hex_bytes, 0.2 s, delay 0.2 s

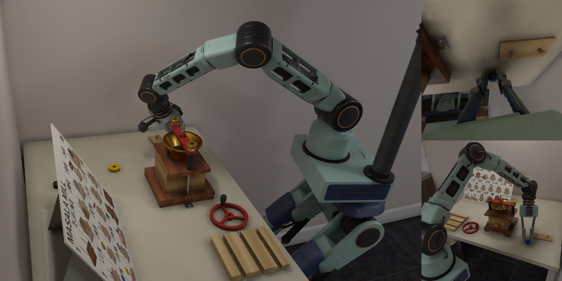R -14 756 1259, 39 86 32, -64 0 77, 23. Camera 783, 6 50 87, 99 -11 0

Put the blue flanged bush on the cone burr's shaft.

7237DB63C83C851798E73
